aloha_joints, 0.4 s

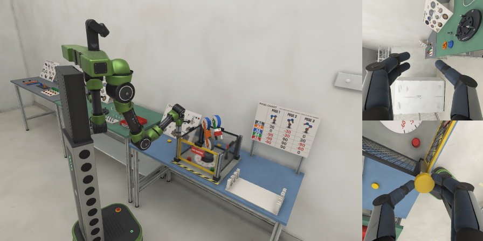R joints -6 14 106 22 -88 144, 574 -138 1034, 2 -5 -100, -69 -72 3, 29, tips 0 -22 144, 12 24 146, -12 24 146. L joints 77 -17 140 0 -77 0, 180 660 1175, 22 97 -7, -2 -7 -100, 49, tips 0 34 146, 12 -33 146, -12 -32 146. Torso joints 734. Base. Camera -379 -1315 1842, 58 70 -41, 79 -61 6
[1.351, -0.300, 2.450, 0.002, -1.350, -0.003, 0.39, 0.000, 0.034, 0.146, 0.012, -0.033, 0.146, -0.012, -0.032, 0.146, -0.097, 0.241, 1.855, 0.389, -1.532, 2.514, 0.23, 0.000, -0.022, 0.144, 0.012, 0.024, 0.146, -0.012, 0.024, 0.146, 0.734, 0.000, 0.000, 0.000]

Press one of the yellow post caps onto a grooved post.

[1.351, -0.300, 2.450, 0.002, -1.350, -0.003, 0.39, 0.000, 0.034, 0.145, 0.012, -0.033, 0.146, -0.012, -0.033, 0.146, -0.096, 0.234, 1.845, 0.390, -1.516, 2.506, 0.11, 0.000, 0.006, 0.131, 0.012, -0.004, 0.134, -0.012, -0.004, 0.134, 0.734, 0.000, 0.000, 0.000]
